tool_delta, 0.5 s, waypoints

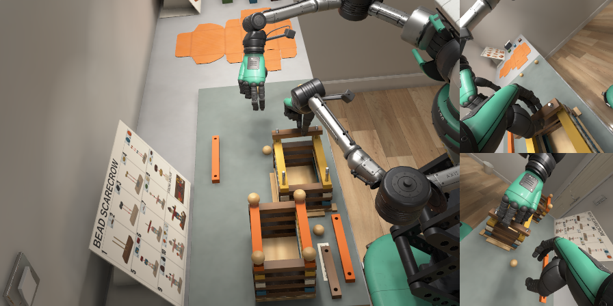R 7 862 1173, 1 100 -1, -14 -1 -99, 44, tips 15 17 124, 23 76 125, 6 76 125, -9 40 65, -21 39 59. L 120 886 1061, -7 100 1, 0 1 -100, 16, tips 15 -31 124, 23 -62 125, 6 -62 125, -10 -40 63, -19 -35 60. Base. Camera 1886, -6 67 74, 100 10 0

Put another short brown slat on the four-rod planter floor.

R500500500t500500500i500500500m500499500r500500499l500500500 L501501518504499500485t502478493i498510496m500509496r500500500l501500500
